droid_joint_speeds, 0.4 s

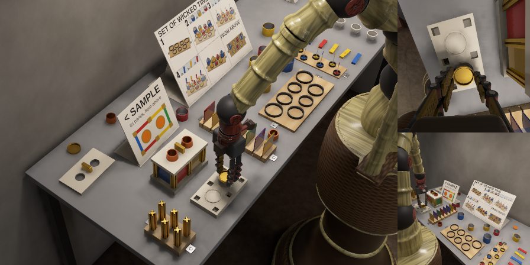R joints -57 17 32 98 0 34 -26, 318 437 65, 0 -1 -100, 99 -12 0, 43. Torso joints 257. Base. Camera -294 1305 1398, 43 -52 -74, -75 -66 2

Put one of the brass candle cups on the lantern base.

[0.00, 0.02, 0.01, -0.01, 0.00, -0.03, 0.01, 0.75, 0.000, 0.000, 0.000, 0.000]
